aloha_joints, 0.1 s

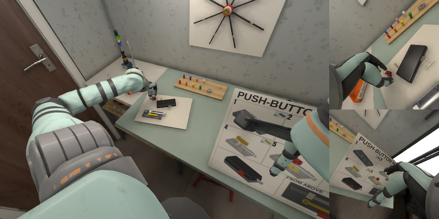R joints 125 36 -78 128 -134 111 -97, 342 31 294, 0 0 -100, 100 0 0, 81, tips 13 -10 103, 18 89 104, 3 90 105. L joints -20 69 16 108 63 -65 63, 376 564 49, 0 -1 -100, -86 -51 0, 15, tips 13 -20 104, 13 -59 105, 5 -37 63. Torso joints 225. Camera 119 67 566, 35 56 -75, 77 -63 -11
[-0.342, 1.212, 0.277, 1.878, 1.094, -1.126, 1.106, 0.18, 0.013, -0.020, 0.104, 0.013, -0.059, 0.105, 0.005, -0.037, 0.063, 2.186, 0.633, -1.365, 2.226, -2.330, 1.945, -1.700, 1.00, 0.013, -0.010, 0.103, 0.018, 0.089, 0.104, 0.003, 0.090, 0.105, 0.225]

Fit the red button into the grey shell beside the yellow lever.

[-0.195, 1.182, 0.186, 1.876, 1.013, -1.448, 1.578, 0.19, 0.013, -0.020, 0.104, 0.013, -0.059, 0.105, 0.005, -0.037, 0.062, 2.186, 0.633, -1.364, 2.226, -2.330, 1.945, -1.700, 1.00, 0.013, -0.010, 0.103, 0.018, 0.089, 0.104, 0.003, 0.090, 0.105, 0.225]
